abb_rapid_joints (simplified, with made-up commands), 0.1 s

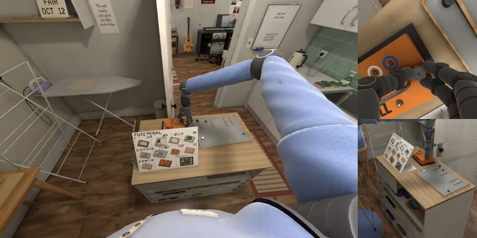R joints 92 25 -121 87 -60 3 -77, 820 -154 80, 0 0 -100, -66 -75 0, 13, tips 0 -19 174, 15 17 176, -15 15 176. Torso joints 872. Base. Camera 138 -15 867, 68 -9 -73, -13 -99 0
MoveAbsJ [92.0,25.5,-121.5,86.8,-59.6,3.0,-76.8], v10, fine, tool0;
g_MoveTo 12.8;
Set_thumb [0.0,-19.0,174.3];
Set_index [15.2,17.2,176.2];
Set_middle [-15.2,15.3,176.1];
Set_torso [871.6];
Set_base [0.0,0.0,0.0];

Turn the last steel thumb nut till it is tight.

MoveAbsJ [89.3,26.8,-116.8,86.1,-62.9,0.9,-53.3], v200, fine, tool0;
g_MoveTo 0.2;
Set_thumb [0.0,-3.0,167.9];
Set_index [15.2,3.8,171.5];
Set_middle [-15.2,2.9,171.6];
Set_torso [873.4];
